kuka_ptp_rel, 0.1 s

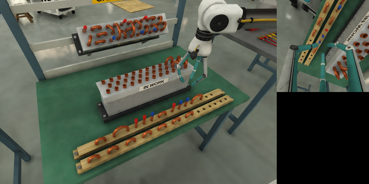R joints 56 69 -71 125 72 -86 55, 450 -326 167, 0 0 -100, 100 -1 0, 38, tips 0 -25 199, 22 13 200, -22 13 200. Torso joints 442. Base. Camera 85 134 620, 62 -34 -70, -46 -89 2

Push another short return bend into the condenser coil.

PTP_REL {A1 -2.30, A2 0.47, A3 -1.19, A4 0.60, A5 -2.69, A6 2.11, A7 0.88}
GRIP(38.1)
